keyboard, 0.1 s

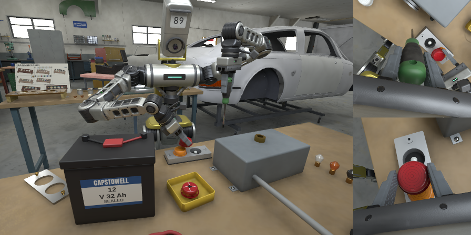R 46 342 688, 62 76 17, 26 0 -97, 49. L 202 134 721, 1 100 0, -69 1 -72, 34. Base. Camera 426, 1 34 94, 100 -2 0

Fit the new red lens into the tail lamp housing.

R> d11 f5 w2 q1 x4 L> x32
